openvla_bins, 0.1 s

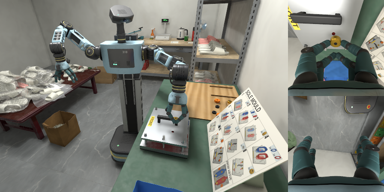R -548 -113 1090, 3 88 48, 99 3 -12, 112, tips 19 -66 131, 19 66 131, -19 66 131, -19 -66 131. L 148 109 722, -4 97 26, 97 10 -24, 21, tips 19 18 131, 19 -20 131, -19 -5 130, -19 6 130. Base. Camera 603, -3 -88 -48

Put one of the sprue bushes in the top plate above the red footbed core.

128 128 128 128 128 128 255 128 128 128 128 128 128 128 128 128 128 128 128 128 133 130 128 128 128 15 128 128 128 128 128 128 128 128 128 128 128 128 128 128 128
